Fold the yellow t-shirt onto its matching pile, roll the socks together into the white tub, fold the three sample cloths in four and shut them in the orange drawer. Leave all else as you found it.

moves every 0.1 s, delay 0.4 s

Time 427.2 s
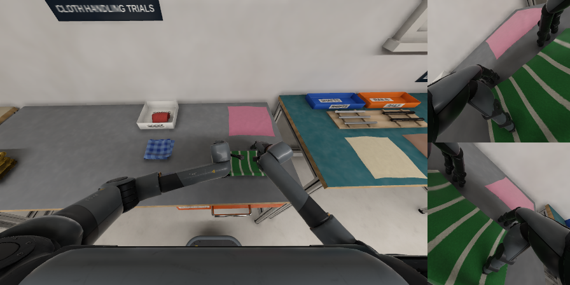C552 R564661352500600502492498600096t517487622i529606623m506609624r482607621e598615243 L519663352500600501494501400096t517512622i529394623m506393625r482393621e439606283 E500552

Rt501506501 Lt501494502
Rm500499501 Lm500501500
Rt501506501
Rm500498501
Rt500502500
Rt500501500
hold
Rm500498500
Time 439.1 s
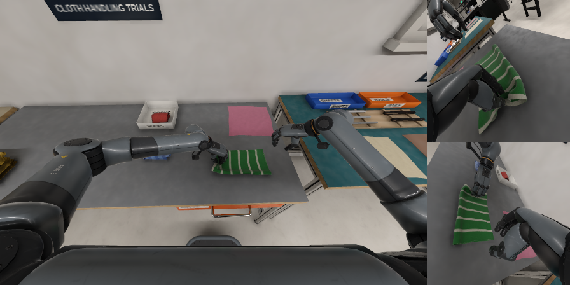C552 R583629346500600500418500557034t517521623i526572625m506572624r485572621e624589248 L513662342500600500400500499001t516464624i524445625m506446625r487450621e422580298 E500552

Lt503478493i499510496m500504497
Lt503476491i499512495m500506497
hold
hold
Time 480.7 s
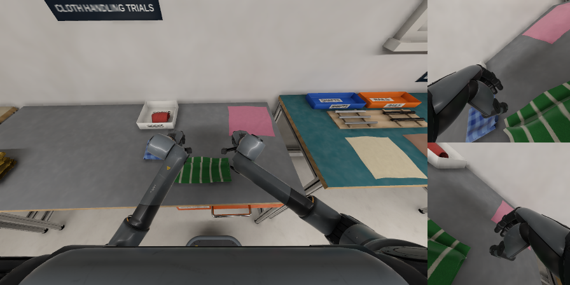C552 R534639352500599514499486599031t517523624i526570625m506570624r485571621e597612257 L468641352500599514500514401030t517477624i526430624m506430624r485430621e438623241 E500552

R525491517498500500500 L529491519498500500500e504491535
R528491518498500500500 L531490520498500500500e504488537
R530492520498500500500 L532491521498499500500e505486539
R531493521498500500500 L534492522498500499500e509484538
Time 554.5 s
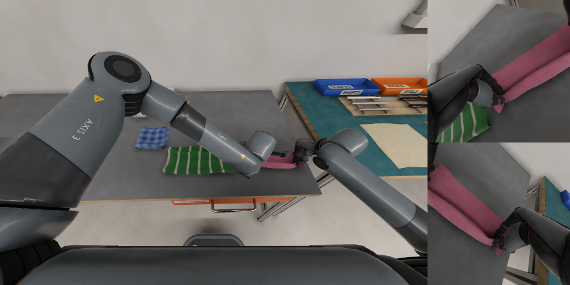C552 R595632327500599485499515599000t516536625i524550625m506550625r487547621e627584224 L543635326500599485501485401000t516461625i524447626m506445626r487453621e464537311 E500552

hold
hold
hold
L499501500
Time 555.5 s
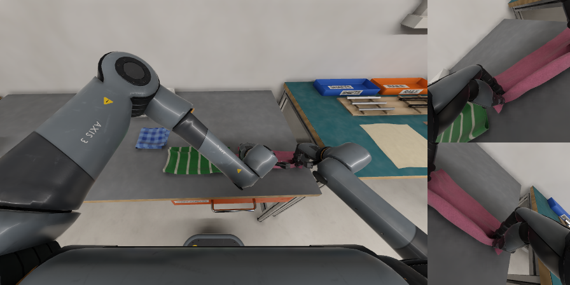C552 R595633327500600500499500600000t516536625i524550625m506550625r487547621e623587216 L543635326500600500500500400000t516461625i524446626m506445626r487453621e467537310 E500552

hold
L499502500i499514495
hold
hold
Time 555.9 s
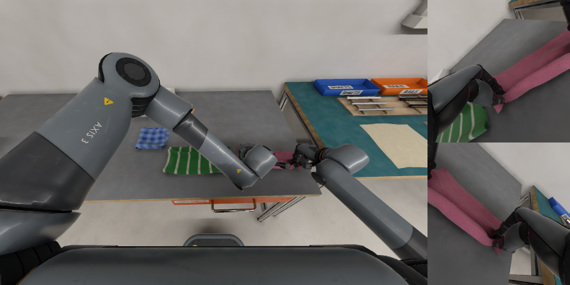C552 R595635327500600500499500600000t516536625i524550625m506550625r487547621e623588216 L543636327500600500500500400000t516461625i524446626m506445626r487453621e467537311 E500552

R501502500
hold
hold
Lt503480493r500499500
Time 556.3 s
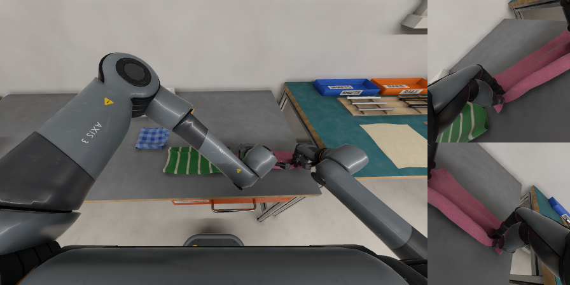C552 R595635327500600500499500600000t516536625i524550625m506550625r487547621e623588216 L543636327500600500500500400000t516461625i524446626m506445626r487453621e467537310 E500552

R500501499t502513496i500502500m500502499r499507501 L500502499t502488495i499507497m500502497r499494500
R500501497t501496499i501513501m500515501r498517501 L500502498t501503499i501494500m500492499r499487500
R501501497t501484499i502523500m500520500r498525500 L499502497t501514499i501485499m500488499r499485500
R500501497t501480500i502521499 L499501497t501517500m500486500r498483500
R500500497t500485500i502519498m500514500r499511499 L500500498i501488499m500491500
R500500497t500494500i501512498m500511500 L500500498t500505500i500495500m500496500
R499500497i500504499r500502500 L500500498i500499500
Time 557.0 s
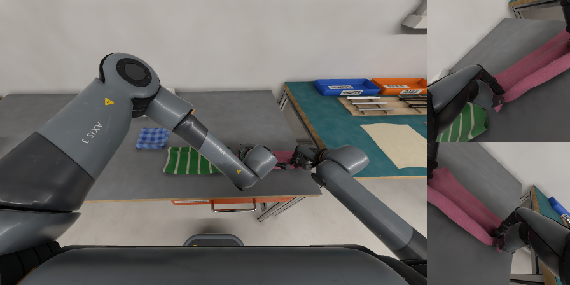C552 R595635326500600500499500600005t517537624i524557626m506559625r486559622e623588216 L543636326500600500500500400002t516461624i524443626m506441624r487444621e467537310 E500552

R499500497i500498501 L500500498
R500500497i500495501 L500501497
R500500497m500499500 L500502497
R500501497 L500502498
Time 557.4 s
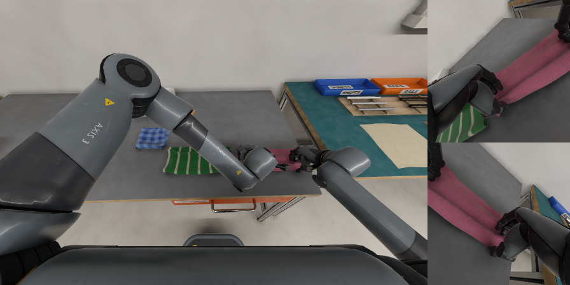C552 R596635325500600500499500600043t517519624i527579624m506577624r485574621e622587214 L543636325500600500500500400030t517476624i526430625m506430624r485430621e467538310 E500552

R500501497m500498500 L500502498
R500502496m500497500 L500502498
L500502498
R500502498m500497500 L500502498
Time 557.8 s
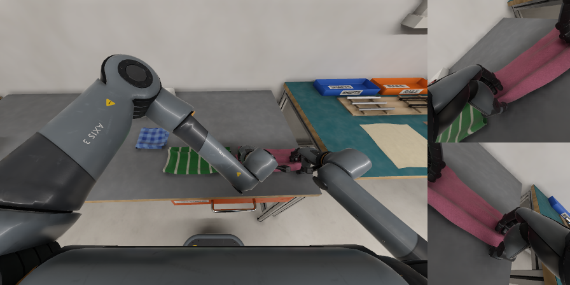C552 R595635323500600500499500600042t517519624i526575625m506579624r485575621e622587213 L543637324500600500500500400029t517476624i526430625m506430624r485430621e467538310 E500552

hold
Rm500498500 L500501500
Rm500498500
Lm500501500
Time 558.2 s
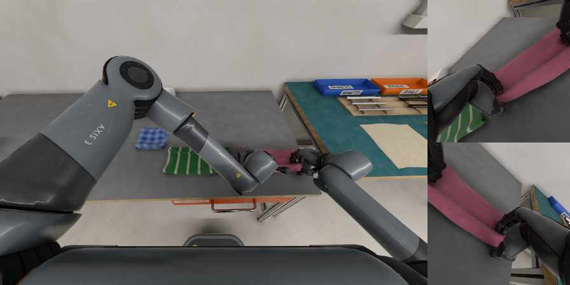C552 R595636323500600500499500600040t517519624i526575624m506576624r485575621e622587211 L543637323500600500500500400029t517476624i526430625m506430624r485430621e468539310 E500552

hold
R500500499 L500500500
R500496499 L500495500
R500490500m500499501 L500488500
R500485501m500500501 L500483500
R500482500m500501500 L499482500
R500481501 L499482503
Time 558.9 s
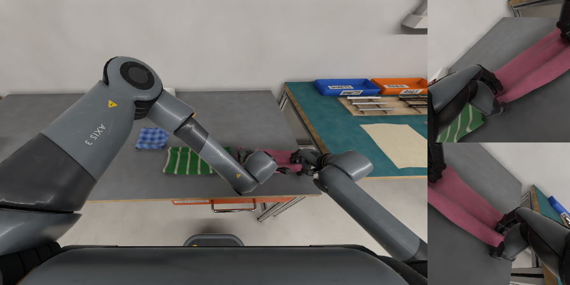C552 R595635322500600500499500600039t517519624i526574624m506574624r485575621e622587211 L543637323500600500500500400029t517476624i526431625m506431624r485430621e468539310 E500552

R500482502 L499482507e494488499
R501483503 L497484510e493488499
R501483504 L496486513e493489499
R501485505 L496488514
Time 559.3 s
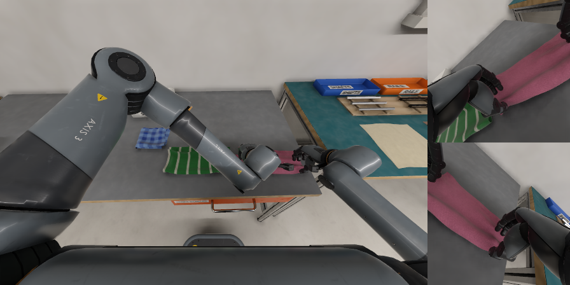C552 R595629322500600500499500600039t517519624i526574624m506574625r485575621e623585211 L543631323500600500500500400029t517476624i526431625m506431624r485430621e466535310 E500552

R501489505 L497490512
R501494502 L498494507
hold
L500500500
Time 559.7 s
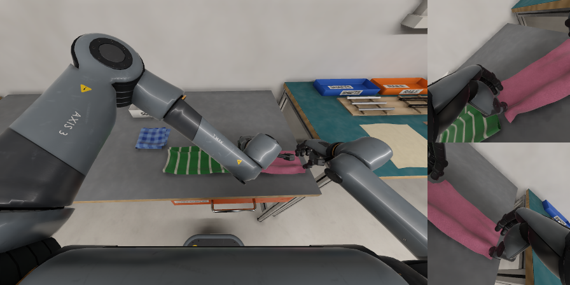C552 R596622324500600500499500600039t517519624i526574624m506574624r485575621e625583213 L542624328500600500500500400029t517476624i526431625m506431624r485430621e463531310 E500552

hold
L499500501t500502500i500498500m500497500r500498500
L493496503t500505500i501494500m500494500r500495500
L487492505501501500500
L482489507502502500500i500497500
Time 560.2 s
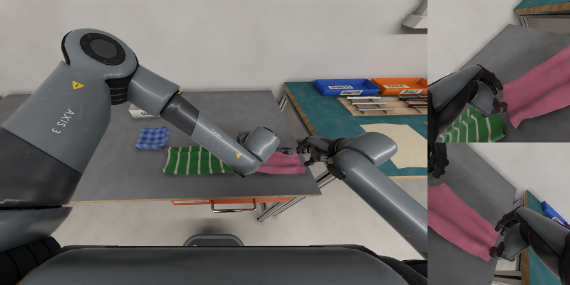C552 R596619324500600500499500600039t517519624i526574624m506574624r485575621e626582215 L541622331500600500500500400029t517476624i526431625m506431624r485430621e461529310 E500552

L480488509502503500500
L478488509502503500500t500501500e477487496
L476489510502503500500
L474490510502504501500
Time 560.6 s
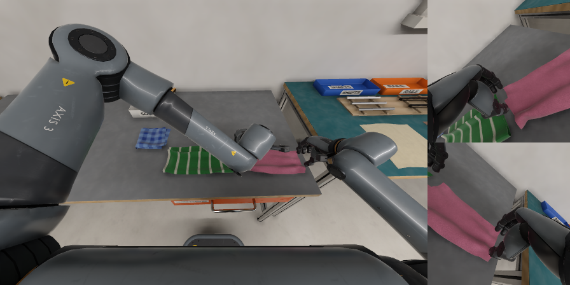C552 R596620324500600500499500600039t517519624i526574624m506574624r485575621e625582215 L537620332500600501499501400038t517480624i526425625m506425624r485426621e458528310 E500552

L472492511502505500500
L469495511503505500500
L468496512503506500500e467495490
L467496512503507500500e466494487
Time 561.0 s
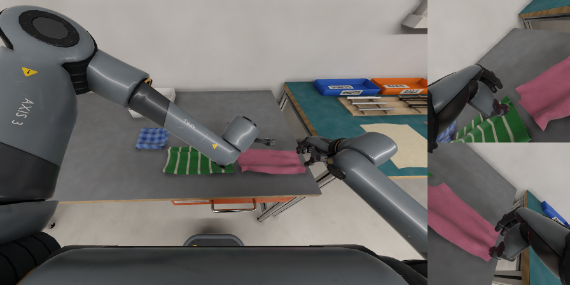C552 R596619324500600500499500600039t517519624i526574624m506574624r485575621e625582215 L527615336500600504495504400040t517481624i526425625m506425624r485425621e447523308 E500552

L465496513503507500500e462496484
L463497513504508499500e460500481
L461497514504508499500
L460497513503509499500
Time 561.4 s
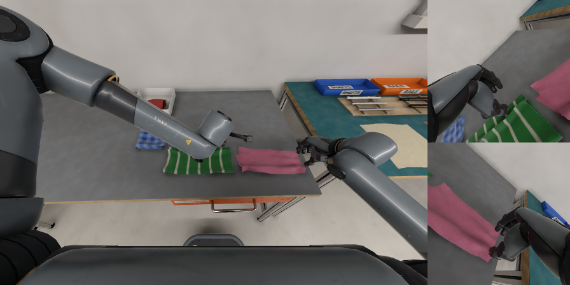C552 R596619324500600500499500600039t517519624i526574624m506574624r485575621e626582215 L514612341501600508486508401040t517481624i526425625m506425624r485425621e433521305 E500552

L460497513504510499500
L459498513504510499500e463506470
L458499513504511498500e467506469
L458499512504511498500
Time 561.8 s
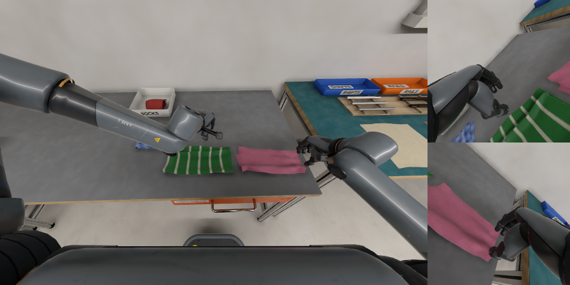C552 R596619324500600500499500600039t517519624i526574624m506574624r485575621e626582215 L498610347503599514474514404040t517481624i526425625m506425624r485425621e416520297 E500552

L458499510504512498500
L458500510504512497500
L459500510505513497500
L460502508504513497500
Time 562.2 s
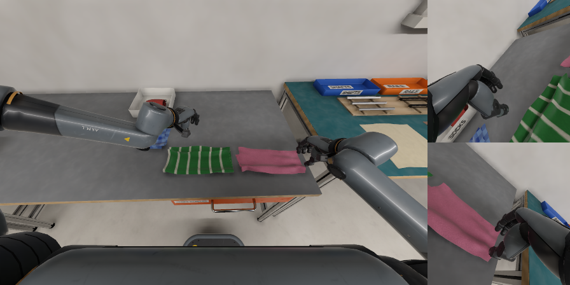C552 R596619324500600500499500600039t517519624i526574624m506574624r485575621e626582215 L481610353508598519459521411040t517481624i526425625m506425624r485425621e400523284 E500552

L461504507503513497500
L461504508503514497500
L459504508504515497500
L459505507504515496500
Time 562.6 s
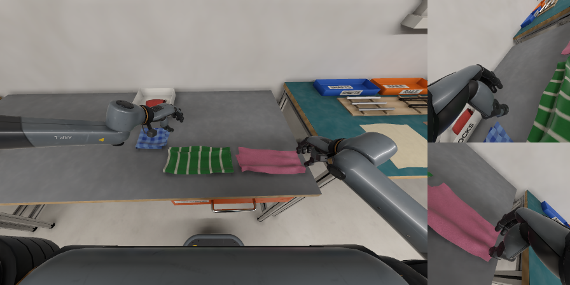C552 R596620324500600500499500600039t517519624i526574624m506574624r485575621e626582215 L463610357516596523444528422040t517481624i526425625m506425624r485425621e389529270 E500552

L461506506503515495500
L464507505503514495500
L466507504503513495500e503510510
L468508503502511496500
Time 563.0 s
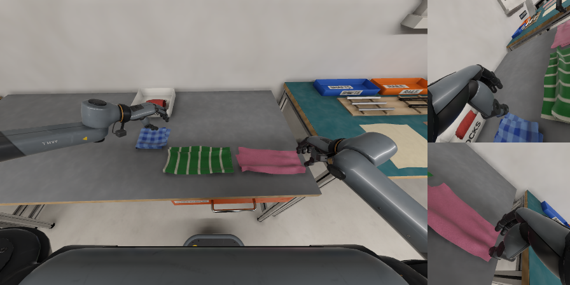C552 R596619324500600500499500600039t517519624i526574624m506574624r485575621e626582215 L446612360525594524430534437040t517481624i526425625m506425624r485425621e383541261 E500552

L469508503502510496500
R500500500 L471512502502509496500
L473514502501508497500
L476515502501507497500
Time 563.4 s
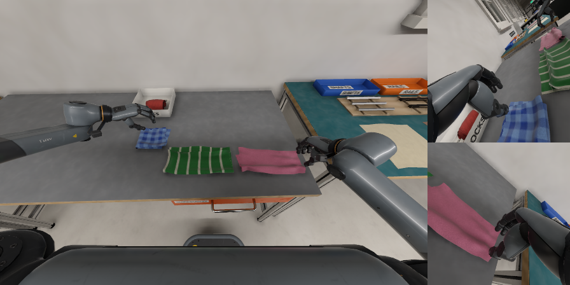C552 R596620324500600500499500600039t517519624i526574624m506574624r485575621e626583215 L431615362537590522422543455040t517481624i526425625m506425624r485425621e383547263 E500552

L478515502501507497500
L480515501501506497500
L483514500501505497500
L489510500
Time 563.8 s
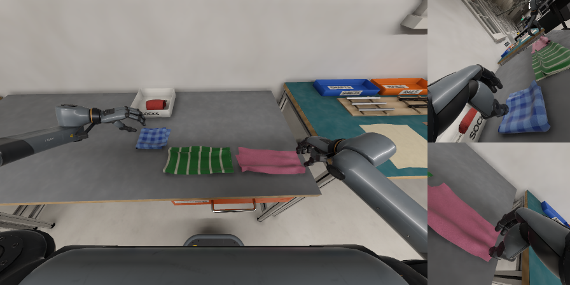C552 R596620324500600500499500600039t517519624i526574624m506574624r485575621e626582215 L418620362545587519419549466040t517481624i526425625m506425624r485425621e386554269 E500552

L496504500500501500500
hold
L500499500
hold
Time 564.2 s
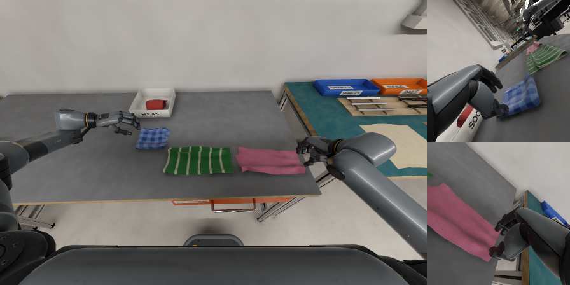C552 R596620324500600500499500600039t517519624i526574624m506574624r485575621e626582215 L411626362551585516419553474040t517481624i526425625m506425624r485425621e391563276 E500552

Rt500499500i500501500m500501500r500501500
R493500501500500499500t500494500i501507500m500507500r499507500
R483500502500499497500t500492500i501508500m500508500r499508500
R474499503500498496500t500494500
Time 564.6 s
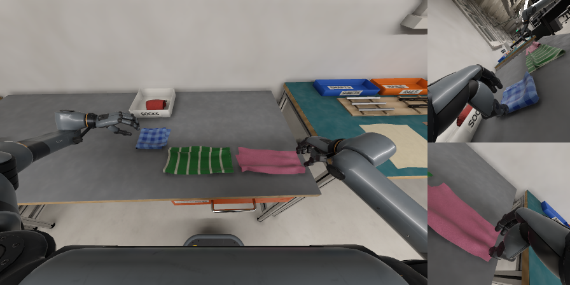C552 R596620324500600500499500600039t517519624i526574624m506574624r485575621e625582215 L410626362551585516419553475040t517481624i526425625m506425624r485425621e392565277 E500552

R468499503500498495500
R469500503500498495500
R474500502500498495500e486532519
R476500502500498496500e467556515
